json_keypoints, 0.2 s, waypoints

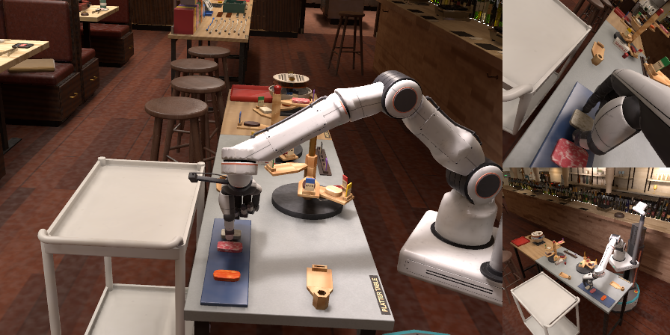R 616 345 32, -1 1 -100, 49 -87 -1, 25, tips 22 34 177, 21 99 178, 9 62 106, -14 57 94, -31 55 85. Base. Camera -89 1497 789, 45 -80 -39, -86 -51 5
{"arm": {"points": [616.8, 343.9, 152.1, 604.9, 364.8, 32.4, 627.1, 325.2, 31.9], "thumb": [21.5, 33.6, 176.6], "index": [21.5, 98.9, 178.4], "middle": [9.2, 61.7, 105.6], "ring": [-14.1, 56.8, 93.6], "little": [-30.6, 55.5, 84.9]}, "base": [0.0, 0.0, 0.000]}

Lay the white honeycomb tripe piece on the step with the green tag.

{"arm": {"points": [617.0, 343.9, 151.7, 606.8, 361.6, 32.0, 625.2, 328.9, 31.5], "thumb": [21.5, 38.6, 176.6], "index": [21.5, 92.8, 178.4], "middle": [9.2, 61.6, 105.6], "ring": [-14.2, 56.9, 93.4], "little": [-29.7, 55.5, 84.1]}, "base": [-0.2, 0.1, 0.000]}
